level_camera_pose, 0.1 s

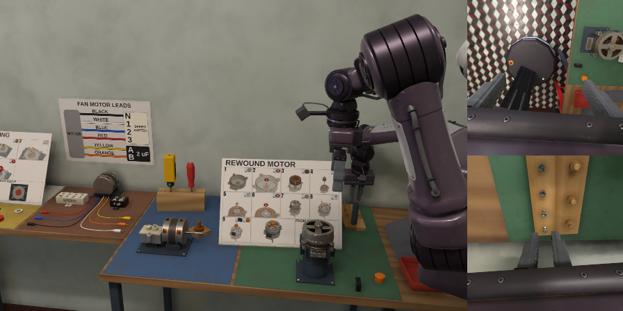R 488 747 1550, 1 98 17, -100 0 6, 17. L 236 380 901, 0 100 0, 19 0 98, 110. Base. Camera 1606, 0 35 94, 100 0 0
R622687638501598517400500506017 L559595475500600500519500598110 B500500500

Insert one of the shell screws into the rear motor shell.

R622689638501598517400500506018
